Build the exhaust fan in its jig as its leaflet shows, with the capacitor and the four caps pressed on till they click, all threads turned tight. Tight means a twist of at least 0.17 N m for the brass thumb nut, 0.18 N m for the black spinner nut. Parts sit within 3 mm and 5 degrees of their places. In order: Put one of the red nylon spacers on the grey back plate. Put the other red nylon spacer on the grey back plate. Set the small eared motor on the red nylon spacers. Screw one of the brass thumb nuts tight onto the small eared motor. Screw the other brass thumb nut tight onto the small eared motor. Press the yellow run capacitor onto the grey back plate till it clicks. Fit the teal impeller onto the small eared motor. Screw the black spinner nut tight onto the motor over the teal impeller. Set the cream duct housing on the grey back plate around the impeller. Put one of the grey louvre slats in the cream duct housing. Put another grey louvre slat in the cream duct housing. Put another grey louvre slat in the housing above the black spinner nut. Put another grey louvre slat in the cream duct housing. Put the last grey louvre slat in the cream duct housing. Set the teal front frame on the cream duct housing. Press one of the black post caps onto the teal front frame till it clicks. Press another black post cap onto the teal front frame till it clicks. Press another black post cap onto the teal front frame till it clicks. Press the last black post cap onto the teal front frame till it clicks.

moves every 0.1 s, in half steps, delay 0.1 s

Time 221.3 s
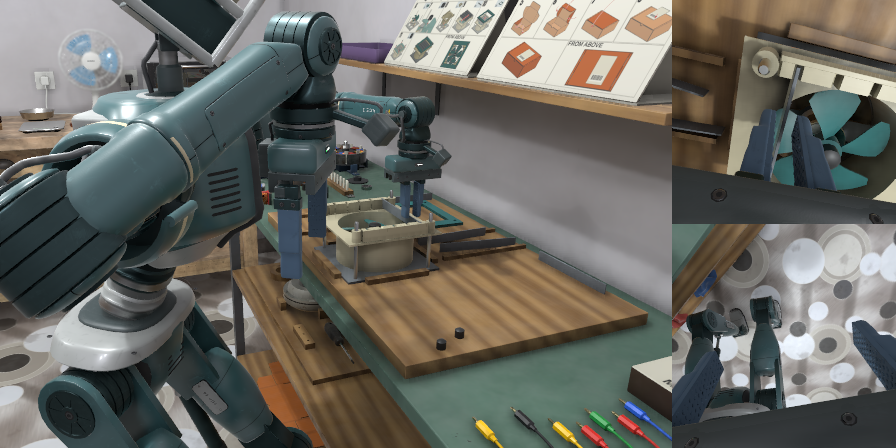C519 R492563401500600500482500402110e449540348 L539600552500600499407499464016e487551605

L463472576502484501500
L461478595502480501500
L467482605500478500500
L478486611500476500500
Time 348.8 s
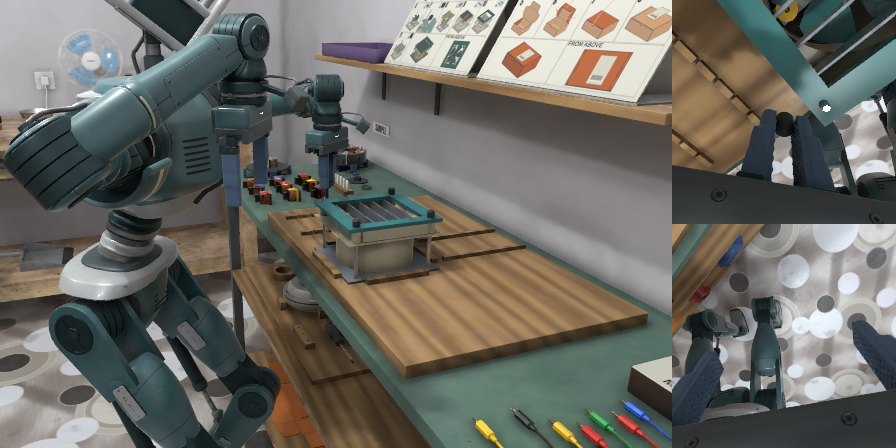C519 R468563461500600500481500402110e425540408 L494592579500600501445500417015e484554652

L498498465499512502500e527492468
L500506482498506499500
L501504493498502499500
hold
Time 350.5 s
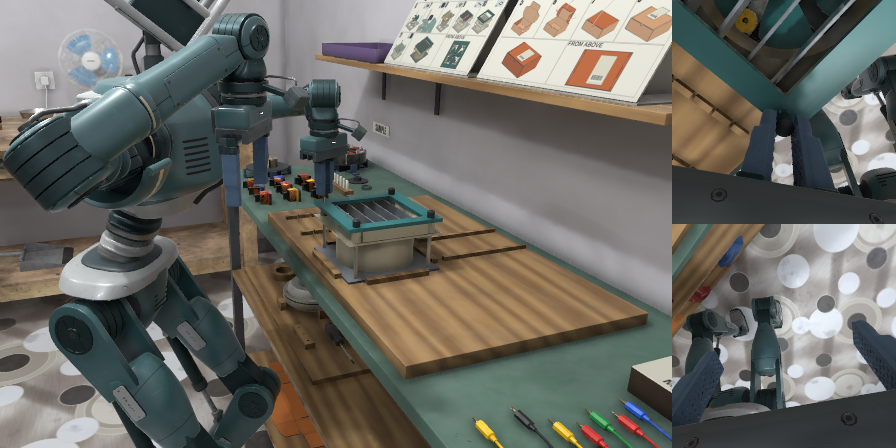C519 R468563461500600500481500402110e425540408 L493595572500600500437500422015e489554646

hold
L500502500
hold
L497506500
L497508500
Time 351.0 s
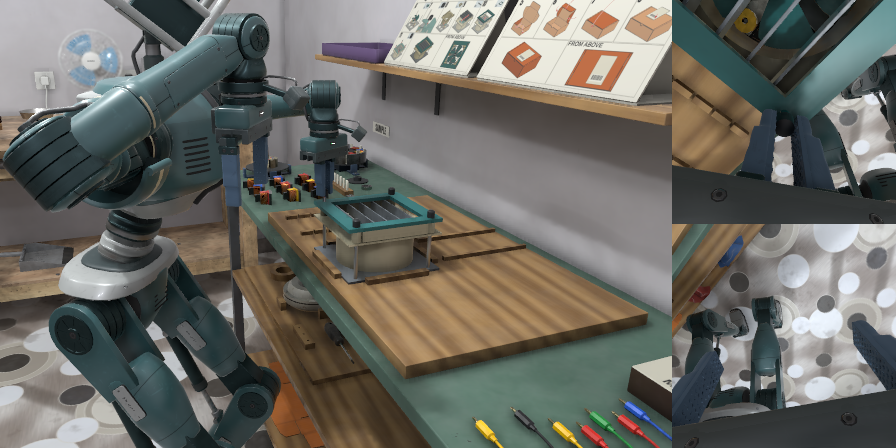C519 R468563461500600500481500402110e425540408 L493595572500600500437500422015e489554646

L500510500
L502510501
L500512500
L500512500
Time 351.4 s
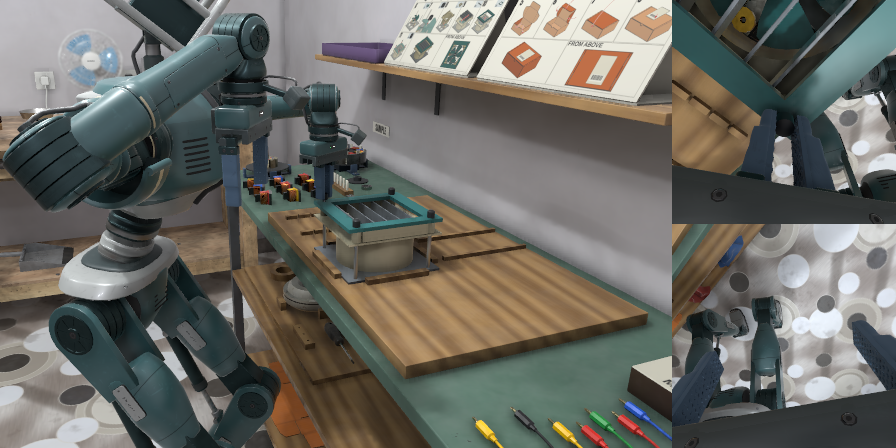C519 R468563461500600500481500402110e425540408 L492598572500600500437500422015e489555646

L500508500
L500500500
hold
hold
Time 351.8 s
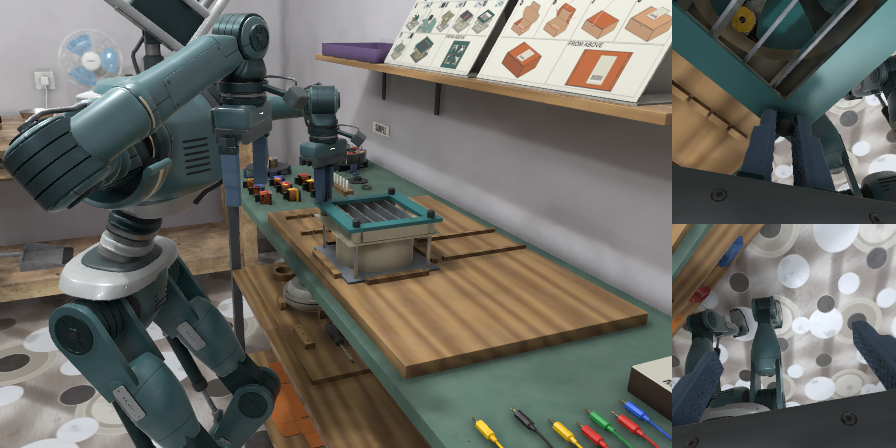C519 R468563461500600500481500402110e425540408 L492598572500600500437500422015e489556646

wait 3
L500500500500500500510
L500500500500500500509
hold
hold
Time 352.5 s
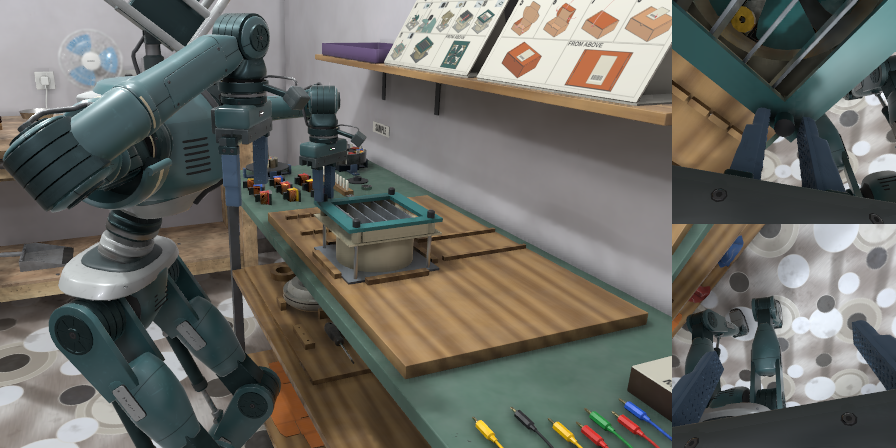C519 R468563461500600500481500402110e425540408 L492598572500600500437500422025e489556646

L500498500
L500490500
L503482500
L503480500
L501480498
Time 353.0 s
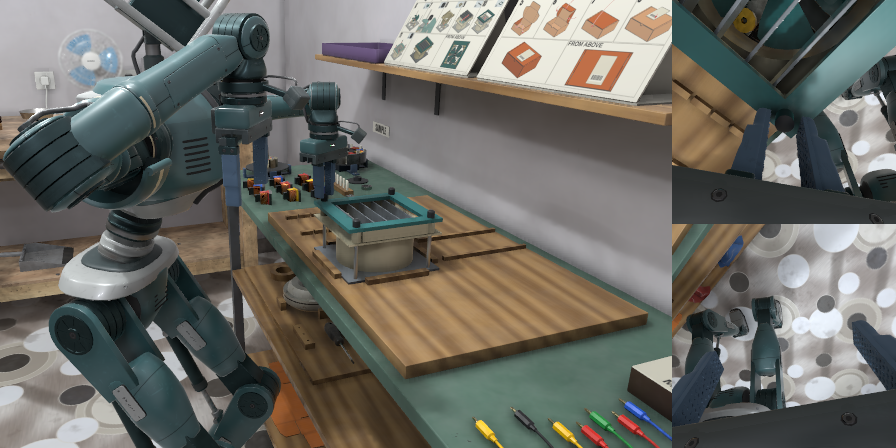C519 R468563461500600500481500402110e425540408 L493596572500600500437500422024e489555646

hold
L500496500
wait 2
L500500500500500500476
hold
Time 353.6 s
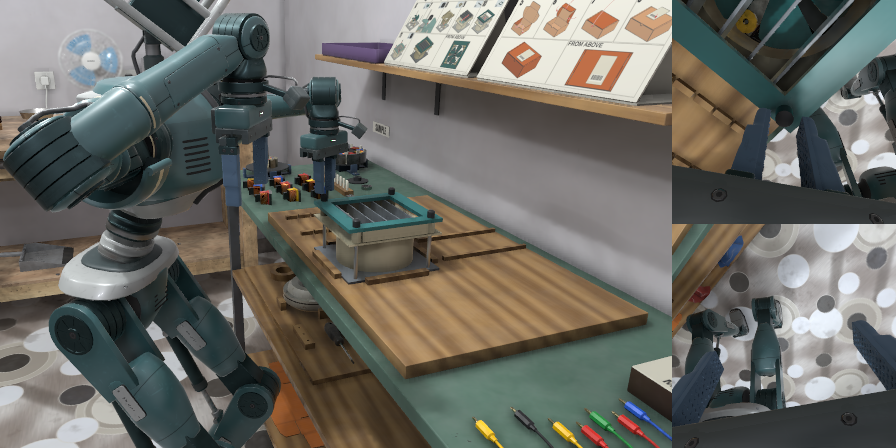C519 R468563461500600500481500402110e425540408 L493594572500600500437500422024e489554646

hold
hold
hold
hold
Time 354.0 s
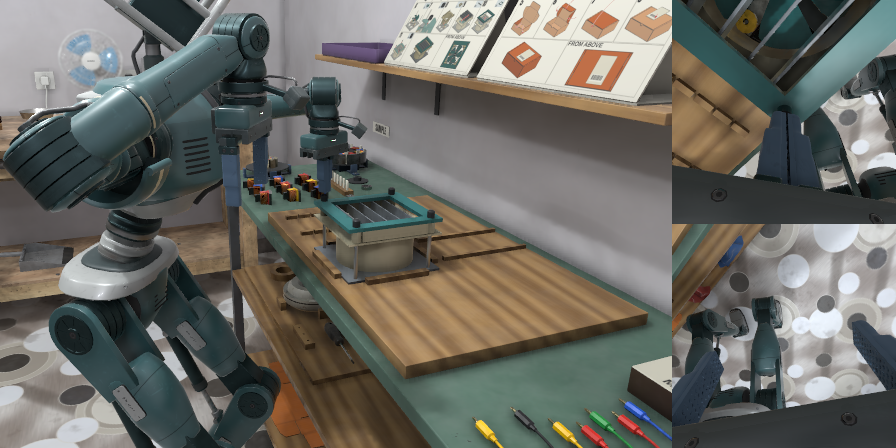C519 R468563461500600500481500402110e425540408 L493594572500600500437500422000e489554646

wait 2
L500504500
L500510500
L500516500
L500518500
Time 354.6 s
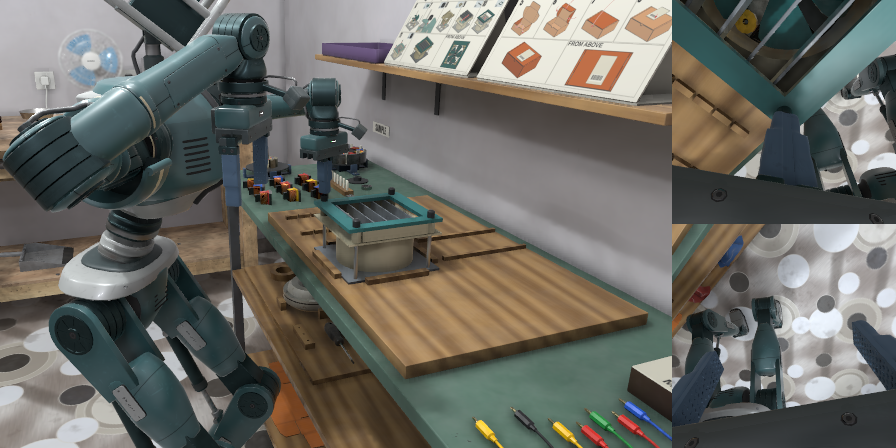C519 R468563461500600500481500402110e425540408 L493595572500600500437500422000e489554646

L500522500
L500530500
L499530502
hold
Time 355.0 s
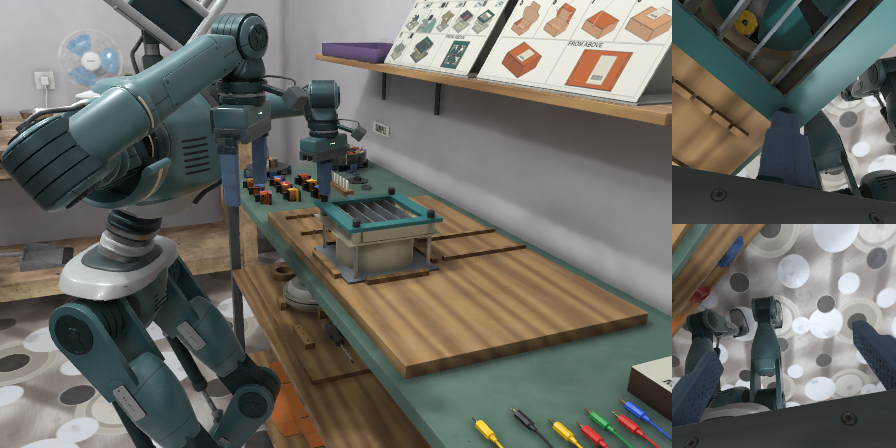C519 R467563461500600500481500402110e425540408 L493595572501600500437501422000e489555646

L499524502
L499512502
L500502500
L500492500
